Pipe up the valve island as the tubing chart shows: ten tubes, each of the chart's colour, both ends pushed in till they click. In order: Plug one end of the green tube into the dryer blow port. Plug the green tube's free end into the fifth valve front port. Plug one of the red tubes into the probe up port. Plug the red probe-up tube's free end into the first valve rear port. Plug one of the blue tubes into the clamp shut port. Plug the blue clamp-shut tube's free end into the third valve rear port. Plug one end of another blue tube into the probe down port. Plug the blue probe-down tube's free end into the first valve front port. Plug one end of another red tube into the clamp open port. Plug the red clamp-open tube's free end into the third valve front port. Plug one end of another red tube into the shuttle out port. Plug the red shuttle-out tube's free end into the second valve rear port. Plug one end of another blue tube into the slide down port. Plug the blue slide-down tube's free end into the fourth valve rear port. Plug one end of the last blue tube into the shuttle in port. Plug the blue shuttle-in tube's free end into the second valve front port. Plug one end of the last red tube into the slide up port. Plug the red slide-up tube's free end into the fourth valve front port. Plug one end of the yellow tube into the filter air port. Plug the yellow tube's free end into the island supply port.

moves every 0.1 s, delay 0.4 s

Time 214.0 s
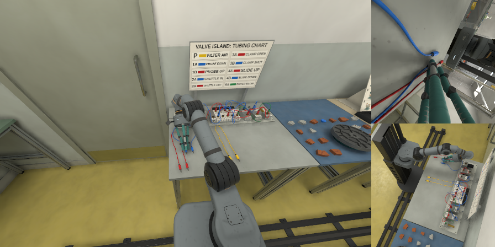C544 R501653355515557419591460489016e510590364 E495544

hold
hold
hold
hold
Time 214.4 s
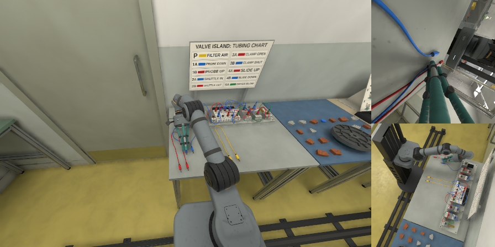C544 R501653355515557419591460489014e510590364 E495544

R502486499504499499500
R502469497509499500500
R501455496514498503500
R502450498516498504500
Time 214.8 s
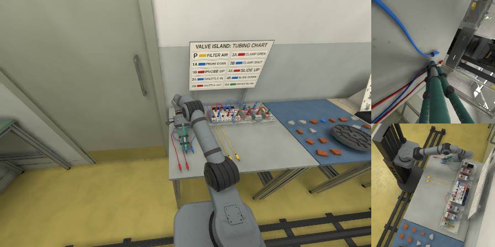C544 R501653355516557420591460489014e510590364 E495544

R502452508516498503500
R503458518517498503500
R503469527517498504500
R504479533517498504500
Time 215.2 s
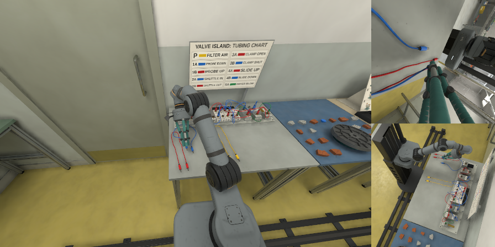C544 R502634354514574435593467483014e514570352 E495544

R504487535518498504500
R504490536519497505500
R504491535519497505500
R505492535519498505500
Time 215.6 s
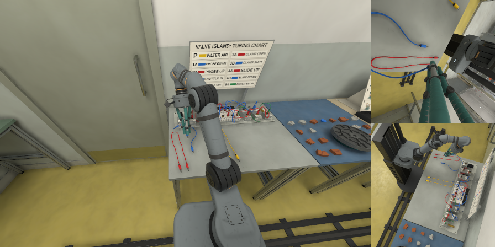C544 R503622366511589457595478479014e517562345 E495544

R505492534519498506500
R505492534520498506500e521488485
R504492535520498506500
R504492535519498507500
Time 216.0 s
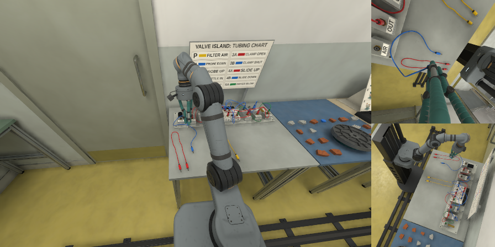C544 R505619379506598479597489478014e522558341 E495544

R504492536519497507500
R505493537520497507500
R506495538520498507500
R506498540519498507500
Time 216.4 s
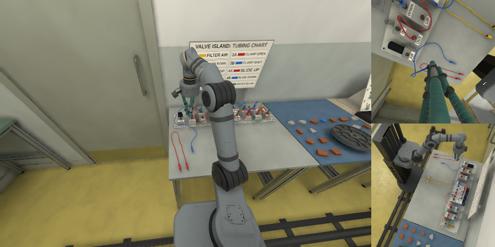C544 R507616395497599510598505480014e530554336 E495544

R506507542519497507500
R506518542518497507500
R505530534515498507500
R504537524511499505500
